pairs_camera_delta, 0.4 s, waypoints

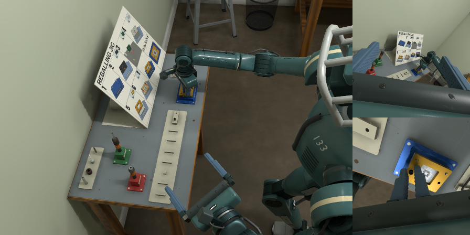R 42 -105 1529, 7 57 82, -48 -70 53, 13. L 31 135 875, -53 -62 58, 76 -65 0, 110. Base. Camera 1240, -9 -57 -82

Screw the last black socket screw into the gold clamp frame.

R: position x=-1 y=-3 z=-6 rotation rx=-0.2 ry=-1.4 rz=-2.1 grip=+10 | L: position x=+0 y=+0 z=+0 | base forward=+0 left=+0 turn_left=+0.0
